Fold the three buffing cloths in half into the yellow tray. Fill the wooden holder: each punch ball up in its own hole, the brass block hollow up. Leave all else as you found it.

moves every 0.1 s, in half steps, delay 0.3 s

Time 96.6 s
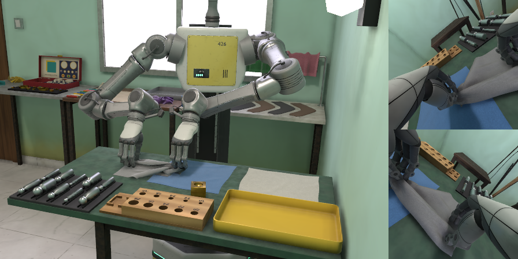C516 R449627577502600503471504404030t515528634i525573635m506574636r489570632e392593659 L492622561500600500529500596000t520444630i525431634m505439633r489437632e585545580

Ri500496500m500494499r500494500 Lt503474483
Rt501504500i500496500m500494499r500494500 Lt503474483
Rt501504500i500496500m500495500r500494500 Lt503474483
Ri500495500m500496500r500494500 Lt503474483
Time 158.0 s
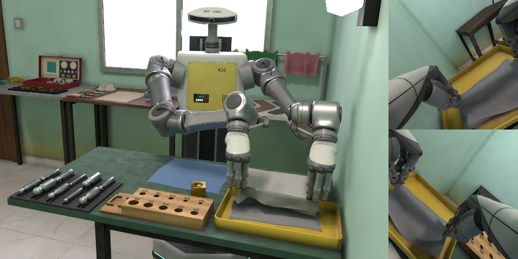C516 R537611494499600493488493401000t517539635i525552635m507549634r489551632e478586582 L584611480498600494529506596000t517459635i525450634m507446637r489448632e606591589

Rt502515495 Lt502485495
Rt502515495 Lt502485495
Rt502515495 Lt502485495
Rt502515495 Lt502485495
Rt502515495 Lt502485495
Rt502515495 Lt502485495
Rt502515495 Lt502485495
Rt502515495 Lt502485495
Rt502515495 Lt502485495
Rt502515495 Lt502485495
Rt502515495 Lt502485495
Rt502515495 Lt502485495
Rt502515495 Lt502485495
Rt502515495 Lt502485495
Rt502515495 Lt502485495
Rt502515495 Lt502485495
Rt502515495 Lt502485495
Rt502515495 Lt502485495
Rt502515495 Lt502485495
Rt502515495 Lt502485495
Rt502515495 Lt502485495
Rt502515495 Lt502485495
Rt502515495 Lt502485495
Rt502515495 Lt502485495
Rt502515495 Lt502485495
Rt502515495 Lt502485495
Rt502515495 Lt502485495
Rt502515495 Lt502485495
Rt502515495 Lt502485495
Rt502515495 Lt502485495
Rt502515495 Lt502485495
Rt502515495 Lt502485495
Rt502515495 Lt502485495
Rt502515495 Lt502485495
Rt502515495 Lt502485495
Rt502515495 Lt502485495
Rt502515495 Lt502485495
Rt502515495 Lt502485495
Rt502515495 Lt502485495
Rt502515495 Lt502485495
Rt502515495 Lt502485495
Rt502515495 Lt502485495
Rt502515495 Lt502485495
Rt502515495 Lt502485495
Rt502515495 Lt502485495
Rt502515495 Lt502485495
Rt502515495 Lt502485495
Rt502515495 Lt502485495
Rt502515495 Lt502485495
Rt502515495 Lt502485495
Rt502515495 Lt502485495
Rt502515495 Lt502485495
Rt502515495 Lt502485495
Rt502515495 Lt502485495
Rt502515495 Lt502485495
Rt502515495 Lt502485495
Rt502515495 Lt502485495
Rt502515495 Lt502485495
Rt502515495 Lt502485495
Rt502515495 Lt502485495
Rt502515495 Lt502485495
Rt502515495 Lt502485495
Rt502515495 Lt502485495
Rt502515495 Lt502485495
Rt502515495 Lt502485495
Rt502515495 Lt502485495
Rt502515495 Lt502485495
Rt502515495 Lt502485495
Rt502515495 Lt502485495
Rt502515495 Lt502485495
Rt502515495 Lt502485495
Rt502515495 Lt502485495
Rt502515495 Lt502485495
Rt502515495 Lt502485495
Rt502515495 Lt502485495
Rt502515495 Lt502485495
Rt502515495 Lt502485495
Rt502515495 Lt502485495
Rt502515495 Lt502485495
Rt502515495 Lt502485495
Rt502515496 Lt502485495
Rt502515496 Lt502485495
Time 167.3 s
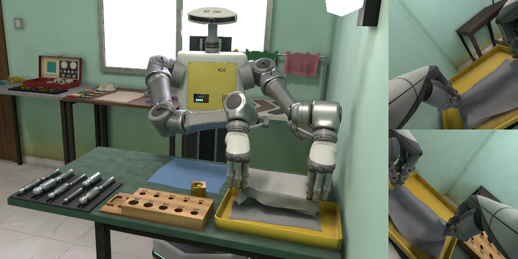C516 R537611494499600493488493401000t517541635i526553635m507549634r489551632e478586582 L584611480498600494529506596000t517459635i525450634m507446637r489448632e606591589

Rt502515496 Lt502485495
Rt502515496 Lt502485495
Rt502515495 Lt502485495
Rt502514495 Lt502485495
Rt502514495 Lt502485495
Rt502515495 Lt502485495
Rt502515495 Lt502485495
Rt502515495 Lt502485495
Rt502515495 Lt502485495
Rt502515495 Lt502485495
Rt502515495 Lt502485495
Rt502515495 Lt502485495
Rt502515495 Lt502485495
Rt502515495 Lt502485495
Rt502515495 Lt502485495
Rt502515495 Lt502485495
Rt502515495 L497498504t502485495
R498498502t502515495e504494501 Lt502485495e496494499
Rt502515495e504490503 Lt502485495e496490501
Rt502515495e503488505 Lt502485495e494484501
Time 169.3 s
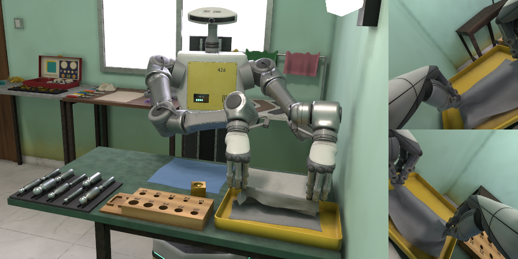C516 R537611494499600493488493401000t517541635i526554636m507550634r489551632e478586582 L584611480498600494529506596000t517459635i525450634m507446637r489448632e606591589

R497500504t502515495e503484506 Lt502485495e494482503
Rt502515495e503482506 Lt502485495e492478503
R497500504498500500500t502515495e503478508 L498500502t502485495e491476505
Rt502515495e505476509 Lt502485495e491472505
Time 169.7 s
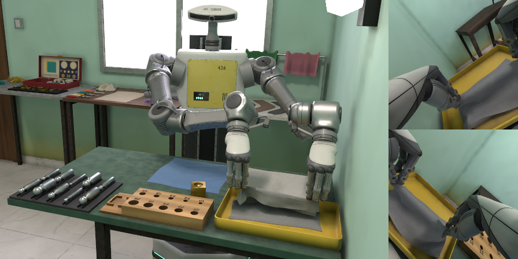C516 R537611494499600493488493401000t517541635i526554636m507550634r489551632e478585583 L584611481498600494529507596000t517459635i525450634m507446637r489448632e606590590

Rt502515495e507472509 L499500504498500500500t502485495e491470505
R498500502500500500500t502515495e507472509 Lt502485495e491470505
Rt502515495e507470507 Lt502485495e490470503
Rt502515495e507472507 L498498502t502485495e488466500
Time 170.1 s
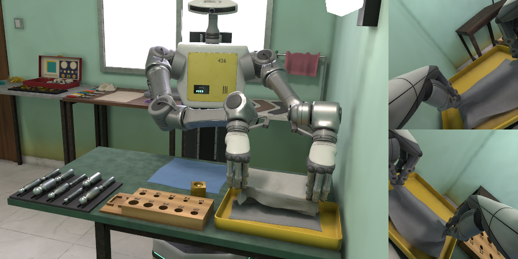C516 R537611494499600493488493401000t517541635i526554636m507550634r489551632e477581584 L584611480498600494529506596000t517459635i525450634m507446637r489448632e606585591

Rt502515495e507474507 L498496502t502485495e488466500
Rt502515495e507476507 Lt502485495e490468501
R497496504t502515495e507478505 Lt502485495e490472499
Rt502515495e507480505 Lt502485495e490476499
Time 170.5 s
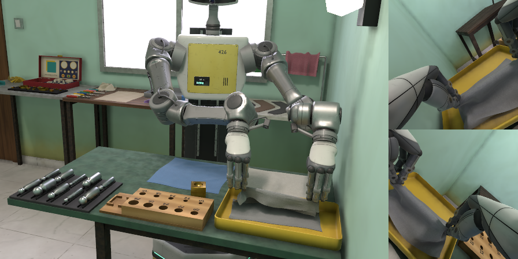C516 R537611494499600493488493401000t517541635i526554636m507550634r489551632e478576586 L584611480498600493529507596000t517459635i525450634m507446637r489448632e605580593

Rt502515495 L497496504t502485495
Rt502515495e508488501 L497494504t502485495e491484495
Rt502515495 Lt502485495
Rt502515495 Lt502485495
